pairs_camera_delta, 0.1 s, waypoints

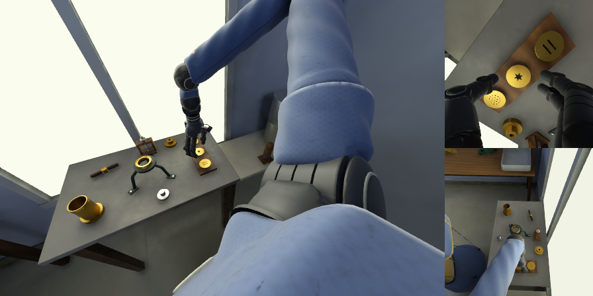R -126 -2 775, 0 70 71, -39 65 -65, 80, tips 0 -52 177, 15 50 178, -15 50 178. Base. Camera 606, 0 -70 -71

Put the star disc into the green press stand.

position x=+0 y=+3 z=+5 grip=-11 thumb thumb_x=+0 thumb_y=+6 thumb_z=+0 index index_x=+0 index_y=-5 index_z=+0 middle middle_x=+0 middle_y=-5 middle_z=+0 | base forward=+0 left=-1 turn_left=+0.0
